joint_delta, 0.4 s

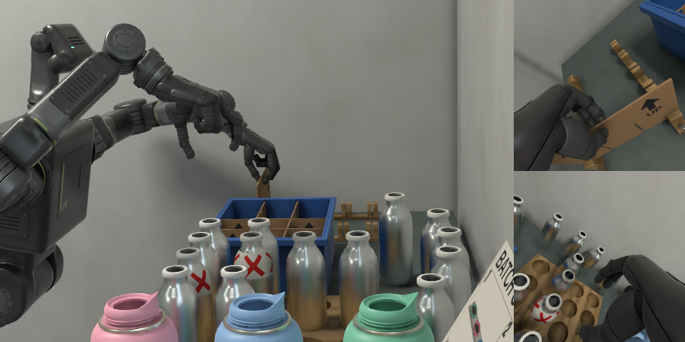R joints 133 68 -79 105 -96 88 -144, 499 -340 1125, 18 0 -98, 98 0 18, 63, tips 15 8 124, 24 86 126, 6 86 125, -10 40 66, -21 39 59. L joints 126 86 -107 116 76 -65 33, 479 400 898, 0 0 -100, -100 1 0, 0, tips 16 -44 121, 22 -58 123, 4 -58 121, -9 -33 67, -20 -33 62. Torso joints 170. Base. Camera 778 -1748 1384, -14 97 -21, 99 13 -5

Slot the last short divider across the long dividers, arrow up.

R497501498501499497500499t500500500i500500500m500500500r500500500l500500501 L598458522457583403465500t501490495i500505498m501505498r499500501l500500500 T502 B500500500
